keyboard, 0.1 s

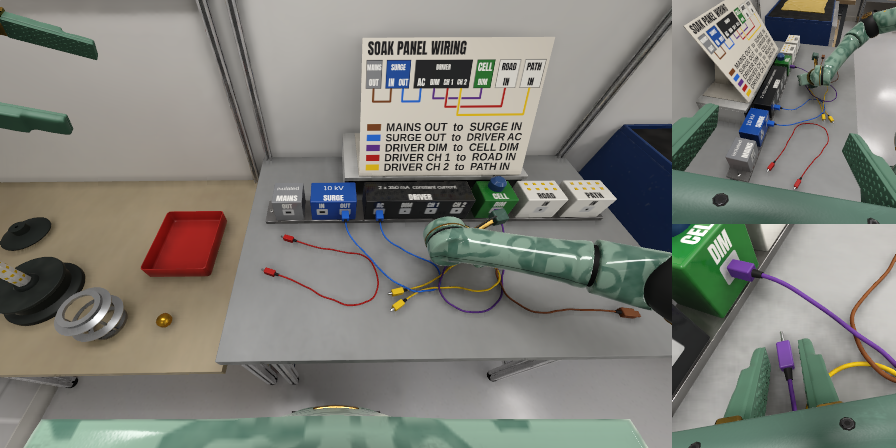R 345 537 366, 67 61 42, 55 -2 -84, 26. L -287 133 299, 89 39 23, 16 22 -96, 110. Base. Head 0 52. Camera 565, 0 79 62, 100 0 0

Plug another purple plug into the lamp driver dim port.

-
